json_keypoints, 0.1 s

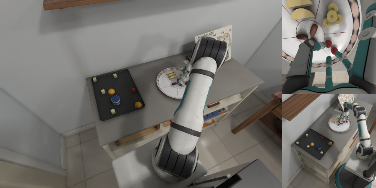R 499 -487 914, 0 0 -100, -89 -45 0, 38, tips 0 -27 146, 112 -36 130, 16 22 147, -16 22 147, -110 -35 132. Base. Camera 10 152 1640, 55 -26 -79, -43 -90 0
{"arm": {"points": [499.1, -486.9, 1033.9, 524.8, -473.7, 913.9, 473.2, -500.0, 913.9], "thumb": [0.0, -27.0, 146.3], "index": [112.1, -36.4, 129.8], "middle": [15.8, 21.8, 146.6], "ring": [-16.1, 21.6, 146.5], "little": [-110.1, -35.3, 131.9]}, "base": [0.0, 0.0, 0.000]}

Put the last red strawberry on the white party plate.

{"arm": {"points": [499.6, -486.6, 1035.6, 526.5, -472.7, 915.6, 472.4, -500.3, 915.6], "thumb": [0.0, -29.0, 146.3], "index": [112.5, -36.4, 129.3], "middle": [16.8, 23.8, 146.6], "ring": [-17.1, 23.6, 146.5], "little": [-114.0, -37.3, 128.0]}, "base": [0.0, -0.1, 0.000]}
